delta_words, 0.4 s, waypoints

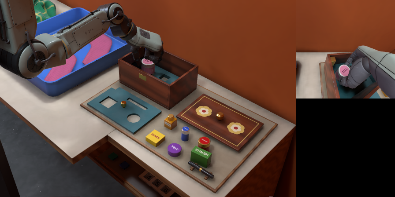R -3 805 1187, -1 98 17, 99 -1 11, 28, tips 19 24 148, 19 88 150, 8 54 76, -13 52 67. Camera 891, 0 64 77, 100 0 0

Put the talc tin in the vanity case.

R right 1 down 4 tipaway 0 close 15t501509498i501491498m500500500r500500500
